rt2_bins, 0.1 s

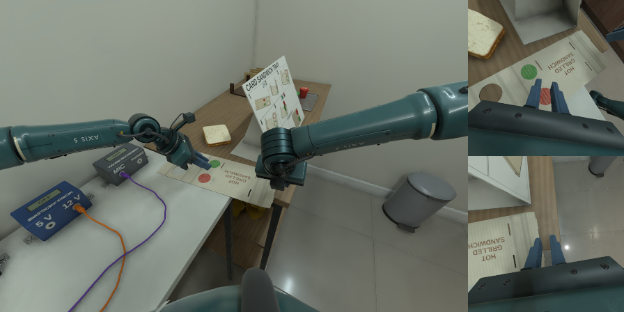R 477 -89 55, 42 -22 -88, -27 -96 11, 17. L 530 142 56, 31 -56 -77, -87 -49 1, 19. Base. Head 6 40. Camera 114 9 445, 76 8 -64, 10 -99 0

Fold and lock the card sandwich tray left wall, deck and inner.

0 128 127 121 128 128 128 254 128 128 121 128 128 128 255 128 128 128 128 128
